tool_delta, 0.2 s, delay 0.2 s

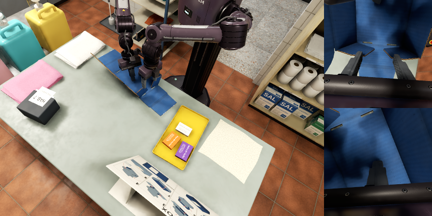R -80 872 721, 17 92 -35, -89 -1 -46, 0. L 10 802 647, -1 100 -2, 71 2 71, 63. Base. Camera 1749, 8 85 53, 100 -9 0

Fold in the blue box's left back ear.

R492499514501498501500 L501499520506500500459 B500500500
